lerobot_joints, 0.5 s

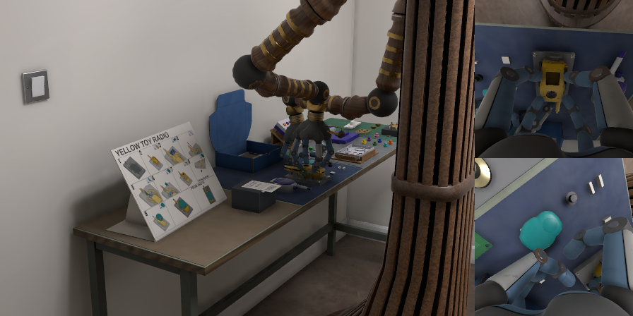R joints -37 6 48 87 -6 -106 -113, 496 -288 10, -26 2 -97, -19 98 7, 85, tips 0 35 122, 35 0 132, -1 139 161, -34 0 132. L joints 7 51 -112 95 43 -78 59, 407 -149 62, 9 0 -100, -73 68 -6, 64, tips 0 41 178, 44 -1 178, 2 -44 178, -39 1 178. Torso joints 565. Base. Camera -669 1949 783, 53 -80 -28, -83 -56 -1
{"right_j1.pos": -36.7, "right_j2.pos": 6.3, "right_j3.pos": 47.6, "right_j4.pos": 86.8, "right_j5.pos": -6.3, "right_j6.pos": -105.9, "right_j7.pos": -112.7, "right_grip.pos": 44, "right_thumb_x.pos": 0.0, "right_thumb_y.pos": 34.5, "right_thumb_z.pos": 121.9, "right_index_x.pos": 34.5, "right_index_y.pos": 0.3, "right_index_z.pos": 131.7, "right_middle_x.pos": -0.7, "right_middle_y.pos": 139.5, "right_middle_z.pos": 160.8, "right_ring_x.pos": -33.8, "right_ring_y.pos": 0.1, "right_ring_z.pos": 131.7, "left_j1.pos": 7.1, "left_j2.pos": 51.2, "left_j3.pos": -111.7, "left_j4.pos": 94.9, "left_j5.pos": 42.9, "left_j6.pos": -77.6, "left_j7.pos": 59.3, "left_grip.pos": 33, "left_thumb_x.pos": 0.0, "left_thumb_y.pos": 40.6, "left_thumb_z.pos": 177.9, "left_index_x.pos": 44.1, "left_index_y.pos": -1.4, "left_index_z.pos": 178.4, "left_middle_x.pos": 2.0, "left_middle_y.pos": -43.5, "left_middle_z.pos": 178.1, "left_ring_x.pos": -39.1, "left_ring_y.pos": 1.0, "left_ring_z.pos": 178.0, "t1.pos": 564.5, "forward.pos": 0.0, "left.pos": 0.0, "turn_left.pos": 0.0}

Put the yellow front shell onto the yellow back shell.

{"right_j1.pos": -36.8, "right_j2.pos": 6.2, "right_j3.pos": 47.6, "right_j4.pos": 86.8, "right_j5.pos": -6.3, "right_j6.pos": -105.9, "right_j7.pos": -112.7, "right_grip.pos": 44, "right_thumb_x.pos": 0.0, "right_thumb_y.pos": 34.6, "right_thumb_z.pos": 121.8, "right_index_x.pos": 34.6, "right_index_y.pos": 0.3, "right_index_z.pos": 131.6, "right_middle_x.pos": -0.4, "right_middle_y.pos": 141.3, "right_middle_z.pos": 159.3, "right_ring_x.pos": -33.9, "right_ring_y.pos": 0.0, "right_ring_z.pos": 131.6, "left_j1.pos": 7.0, "left_j2.pos": 50.9, "left_j3.pos": -111.6, "left_j4.pos": 94.3, "left_j5.pos": 42.8, "left_j6.pos": -77.5, "left_j7.pos": 59.6, "left_grip.pos": 25, "left_thumb_x.pos": 2.0, "left_thumb_y.pos": 27.3, "left_thumb_z.pos": 172.9, "left_index_x.pos": 21.2, "left_index_y.pos": 11.4, "left_index_z.pos": 168.4, "left_middle_x.pos": -9.0, "left_middle_y.pos": -22.5, "left_middle_z.pos": 169.1, "left_ring_x.pos": -24.7, "left_ring_y.pos": -11.0, "left_ring_z.pos": 171.8, "t1.pos": 564.5, "forward.pos": 0.2, "left.pos": -0.1, "turn_left.pos": 0.0}
